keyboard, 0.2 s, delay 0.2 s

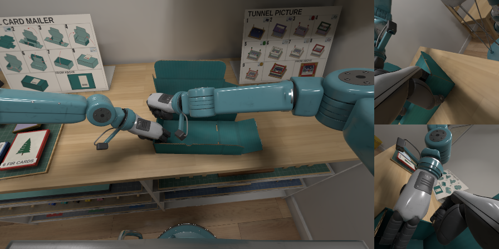R -104 444 358, -25 94 24, -83 -33 45, 0, tips 21 44 80, 18 48 124, 6 43 74. L -109 509 298, 6 97 24, -100 4 9, 10, tips 16 -39 123, 21 -65 124, 4 -64 124. Base. Head 0 54. Camera 535, 0 81 58, 100 0 0

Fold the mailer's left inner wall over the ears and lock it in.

L> w1 x10 middle -1 1 0
